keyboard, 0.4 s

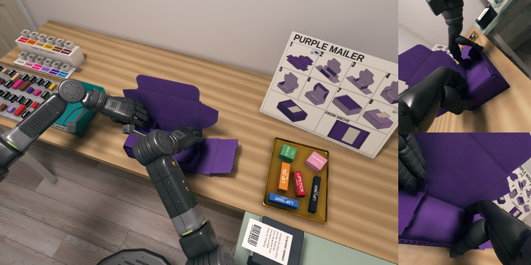R -47 690 408, 5 100 6, 53 -8 85, 96, tips 15 -12 123, 21 102 125, 4 107 126, -12 109 121, -28 103 103. L -196 683 492, 33 93 16, -93 28 24, 28, tips 16 -26 124, 21 -69 125, 4 -68 126, -12 -69 122, -28 -71 109. Base. Camera 754, 1 83 56, 100 -2 0

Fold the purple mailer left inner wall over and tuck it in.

R> x9 ring 0 -2 0 L> d3 f20 w1 i13 q1 j7 x2 index 1 1 0
